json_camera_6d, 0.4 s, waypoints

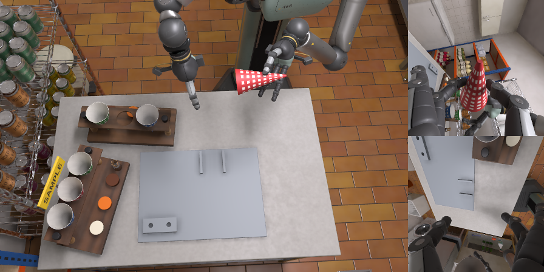R -32 -141 1075, 22 56 80, -15 -79 59, 95, tips 0 -57 145, 23 102 129, 0 56 147, -23 103 129. L 191 -179 1028, -52 74 -42, -16 -57 -80, 32, tips 0 26 145, 23 -94 137, 0 -24 147, -23 -88 140. Base. Camera 1255, 1 -39 -92
{"right": {"position": [-0.032, -0.141, 1.075], "rotation": [-0.965, 0.247, 0.087, -0.149, -0.790, 0.595], "gripper": 0.095, "thumb": [0.000, -0.057, 0.145], "index": [0.023, 0.102, 0.129], "middle": [0.000, 0.056, 0.147], "ring": [-0.023, 0.103, 0.129]}, "left": {"position": [0.191, -0.179, 1.028], "rotation": [0.841, 0.345, -0.417, -0.164, -0.572, -0.803], "gripper": 0.032, "thumb": [0.000, 0.026, 0.145], "index": [0.023, -0.094, 0.137], "middle": [0.000, -0.024, 0.147], "ring": [-0.023, -0.088, 0.140]}, "base": [0.000, 0.000, 0.000]}

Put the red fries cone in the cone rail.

{"right": {"position": [0.008, -0.152, 1.071], "rotation": [-0.847, 0.452, 0.282, -0.164, -0.725, 0.669], "gripper": 0.096, "thumb": [0.000, -0.057, 0.145], "index": [0.023, 0.102, 0.129], "middle": [0.000, 0.056, 0.147], "ring": [-0.023, 0.102, 0.129]}, "left": {"position": [0.195, -0.166, 1.099], "rotation": [0.902, 0.388, -0.191, 0.063, -0.555, -0.829], "gripper": 0.018, "thumb": [0.000, 0.021, 0.144], "index": [0.023, -0.094, 0.137], "middle": [0.000, -0.016, 0.145], "ring": [-0.023, -0.088, 0.140]}, "base": [0.000, 0.000, 0.001]}
